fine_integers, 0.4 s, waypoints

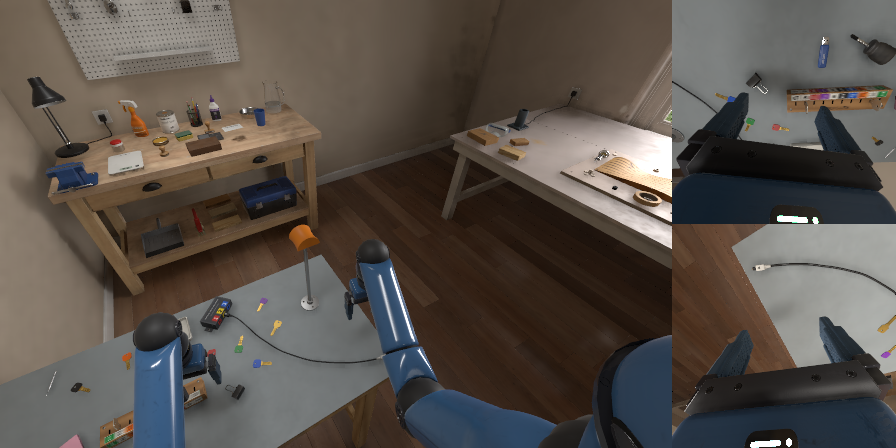R 565 -244 151, 0 0 -100, 0 100 0, 94. L 488 212 151, 0 0 -100, 0 100 0, 94. Base. Camera 113 -24 900, 73 -21 -66, -28 -96 0
56466,-24438,15092,-2,-31398,-10,9400,48843,21213,15105,10,-31399,-5,9400,0,0,0

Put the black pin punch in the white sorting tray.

56369,-24412,15163,-9,-31413,6,9400,48731,21245,15157,15,-31418,2,9400,3635,-2377,-587
